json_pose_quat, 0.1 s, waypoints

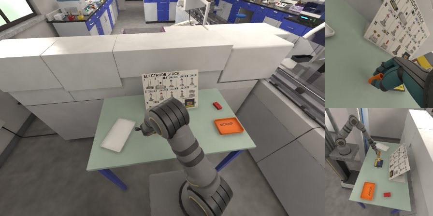R 462 133 43, 0 0 -100, 87 -49 0, 8, tips 13 29 104, 19 49 104, 5 50 105. Base. Head -8 48. Camera 18 149 761, 66 -9 -74, -14 -99 0
{"arm": {"position": [0.462, 0.133, 0.043], "rotation": [0.001, -0.864, -0.503, 0.002], "gripper": 0.008, "thumb": [0.013, 0.029, 0.104], "index": [0.019, 0.049, 0.104], "middle": [0.005, 0.050, 0.105]}, "base": [0.000, 0.000, 0.000], "head": [-0.138, 0.838]}

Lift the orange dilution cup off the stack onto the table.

{"arm": {"position": [0.461, 0.134, 0.039], "rotation": [-0.012, -0.864, -0.503, -0.006], "gripper": 0.000, "thumb": [0.014, 0.043, 0.099], "index": [0.019, 0.042, 0.102], "middle": [0.005, 0.043, 0.102]}, "base": [0.001, 0.001, -0.001]}
